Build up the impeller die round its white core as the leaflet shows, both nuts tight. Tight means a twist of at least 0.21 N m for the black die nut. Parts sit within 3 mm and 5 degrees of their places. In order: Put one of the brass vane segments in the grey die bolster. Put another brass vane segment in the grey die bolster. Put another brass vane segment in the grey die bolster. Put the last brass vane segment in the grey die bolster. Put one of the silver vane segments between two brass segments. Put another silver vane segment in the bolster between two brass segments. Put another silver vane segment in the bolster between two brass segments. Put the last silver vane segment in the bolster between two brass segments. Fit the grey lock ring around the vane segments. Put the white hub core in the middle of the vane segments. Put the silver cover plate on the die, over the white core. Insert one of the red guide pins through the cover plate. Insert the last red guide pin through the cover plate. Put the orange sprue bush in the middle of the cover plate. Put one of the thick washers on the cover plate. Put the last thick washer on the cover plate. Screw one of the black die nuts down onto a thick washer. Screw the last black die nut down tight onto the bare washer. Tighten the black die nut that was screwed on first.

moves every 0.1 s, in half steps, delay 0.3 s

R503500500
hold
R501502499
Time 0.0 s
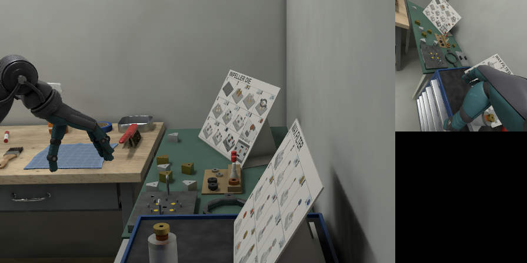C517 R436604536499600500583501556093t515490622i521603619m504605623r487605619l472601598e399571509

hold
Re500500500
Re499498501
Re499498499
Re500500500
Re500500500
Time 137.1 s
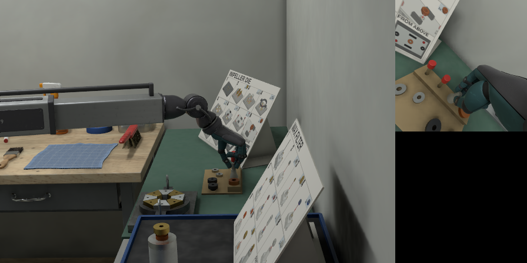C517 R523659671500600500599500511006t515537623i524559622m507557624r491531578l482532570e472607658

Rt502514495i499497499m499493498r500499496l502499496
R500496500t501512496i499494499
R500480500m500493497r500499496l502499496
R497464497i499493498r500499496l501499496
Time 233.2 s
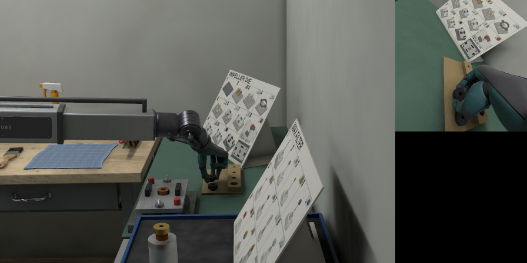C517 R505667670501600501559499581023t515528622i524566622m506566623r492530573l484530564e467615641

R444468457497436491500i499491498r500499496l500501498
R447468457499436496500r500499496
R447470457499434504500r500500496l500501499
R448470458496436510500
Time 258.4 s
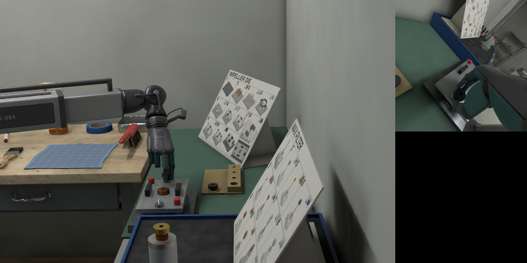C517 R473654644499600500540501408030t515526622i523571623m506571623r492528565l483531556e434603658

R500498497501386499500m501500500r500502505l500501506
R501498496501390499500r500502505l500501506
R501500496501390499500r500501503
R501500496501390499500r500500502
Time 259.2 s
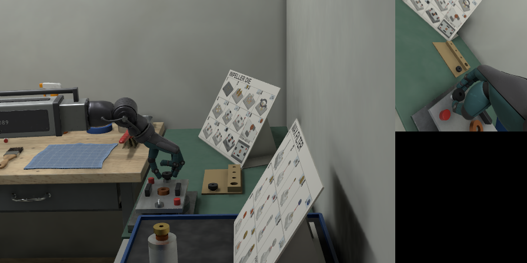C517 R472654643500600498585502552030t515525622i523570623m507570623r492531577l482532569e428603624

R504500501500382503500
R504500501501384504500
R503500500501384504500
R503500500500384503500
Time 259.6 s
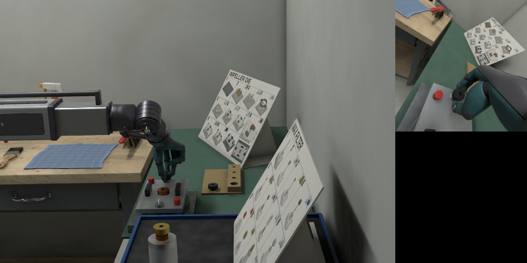C517 R473654643502600499515501599030t515525622i523570623m507570623r492531578l481532570e450603617

R503498503500414503500
R503498503500460503500
hold
hold
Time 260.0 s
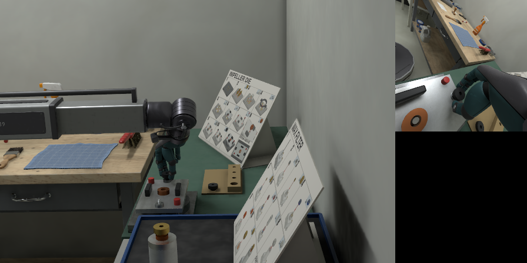C517 R473654643502600501436501577030t515525622i523570623m507570623r492531578l481532570e470603624

Rt500501500i500496500m500498500
R500500500499502501500i500497500
Rt501509498i500493499m499496499r500500499l501500499
R500500500499510501500t502520494i499488497m499491497r500499496l501499496
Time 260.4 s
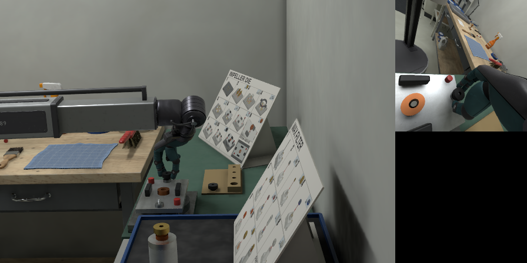C517 R473654643501600501429500571030t515525622i523570623m507570623r492531578l481532570e471603625

R500502500499550501500t503526489i498484496m499487495l502499496
R500500500500592500500t503517494i498490497m500493497r500499496l502500496
R500500500501612499500t502512496i499492498m500496498r500499496l502500496
R499500499503618500500t503514495i499491498m500495498r500499496l501499496
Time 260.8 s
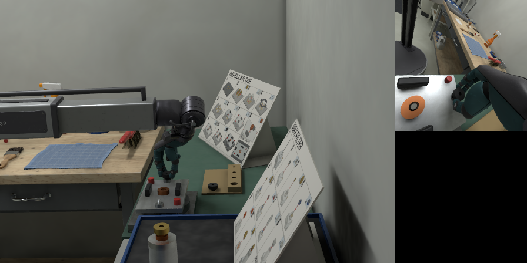C517 R473654643500600499442500582022t514530621i524567623m506567622r492530575l482531567e468603622

R499500501503616500500t502515495i498489498m500493498r500499496l501499496
R499500501501616499500t503517494r500499496l501499496
R499498501500616497500r500499496
R499500501500616497500t503516495r500499496l500500498
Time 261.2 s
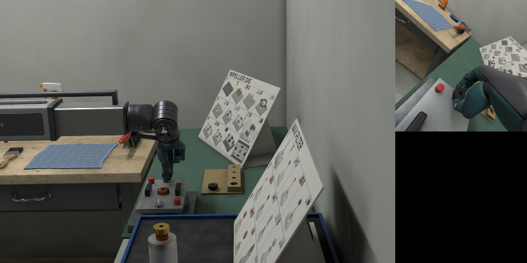C517 R473654643498600500524500597022t514530621i524567623m506567622r492529571l484531562e446603616

R500500503500614497500t503514495i499490498m500494498r500500496
R500498503499610499500t502512496i499491498m500495498l500501499
R501498504499610499500t502511496r500500497l500501499
R501500504499608499500
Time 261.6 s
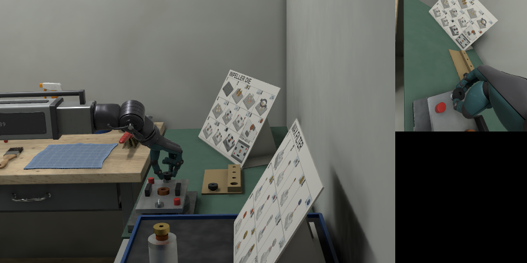C517 R472654643499600501590501544022t515530621i524568623m506567622r492528567l483530558e426603626

R501500504499612499500r500501498
R501498504499614499500t502514495i498491498m500494498
R504498504497614500500t503516495i498489498m500493498r499501498
R503500503497618500500t503516494i498489497
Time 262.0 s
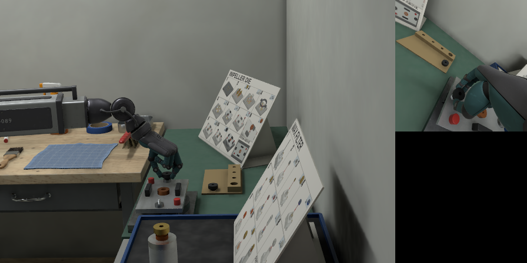C517 R472654643499600502593502463022t515530621i524567623m506567622r492528565l483531557e422603644

R504500501497618500500t503518494i498488497m500491497
R504500501499616501500t503517495m500492498
R504500501500616503500
R504500501500614503500
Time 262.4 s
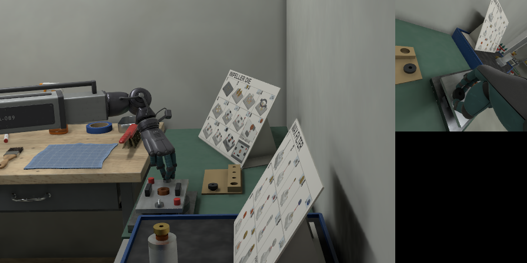C517 R473654643502600501532501405022t514530621i524567623m506567622r492529564l483531556e436603660

R503500500499576504500t503516495i498490498m500494498
R503500500499530504500t503514495i499491498
Rt504513496m500495498
Rt503508498i499494499m500497499
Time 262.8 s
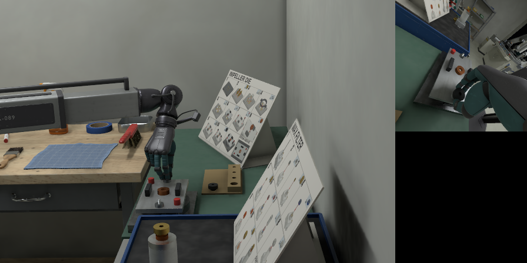C517 R473654644502600500458500409022t514530621i524567623m506567622r492529564l483531556e457603663

Rt503506498i499495499m500498499r500500499
Rt501503500i499498500m500499500
R503500500500498500500t499500500i500499500m500499500r499500500
Ri500500499m500501500r499500500
R501500501500494500500t500500499i500501500r500500499
R501500501501458501500t501499500i500501500m500501500r500500499
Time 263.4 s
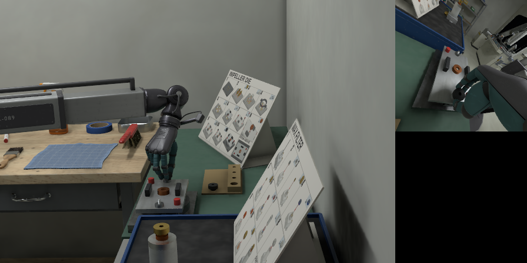C517 R473654644501600499456500410024t514528622i524568623m507567623r492529564l483531556e458603663

R500500500501414501500t501498500i500502500m500501500
R500500500500392500500i500501500m500501500
R500498500499384499500t500499500
R500498500499382499500r500500501l500500501
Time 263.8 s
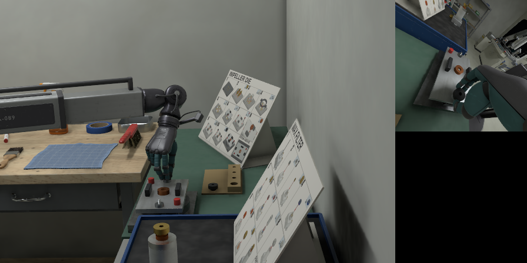C517 R473654644500600501477501403027t514528621i524569623m506569623r492529564l483531557e450603664

R500500500499384499500t500499500r500500502l500500502
R499500499500384497500r500500503l500500508
R499500499500384497500r500502509l500500505
R500498497500386497500t501499500l500501508
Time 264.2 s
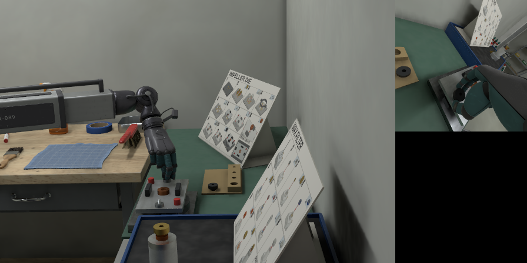C517 R473654644499600500559501419029t514526621i524570623m506570623r492529565l482531557e429603654

R500498497501390499500r499501506l500501505
R501500496501390499500r499501504l500501506
R503500497501390499500
R504500499503390500500i499501500r500501502l500501503
